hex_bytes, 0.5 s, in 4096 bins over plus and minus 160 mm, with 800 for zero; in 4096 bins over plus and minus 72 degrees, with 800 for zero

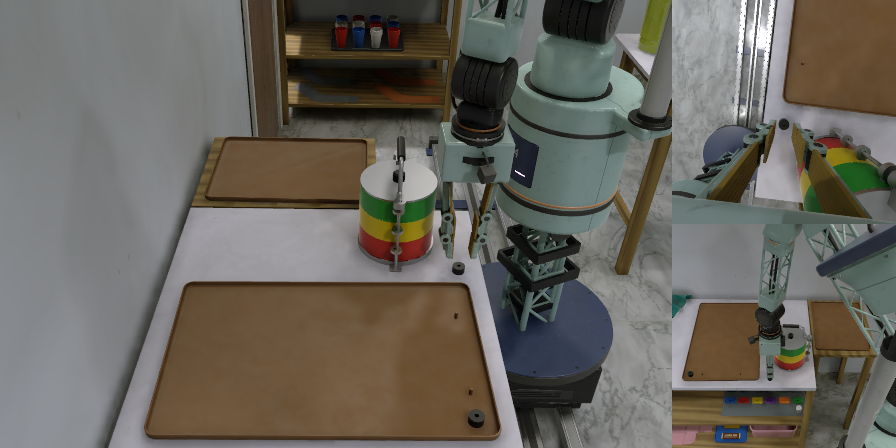R 239 799 1030, 0 100 0, -100 0 2, 33. Base. Camera 867, 0 59 81, 100 0 0

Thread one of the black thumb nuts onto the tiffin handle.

7FD7FF92A800800800CFC800800800
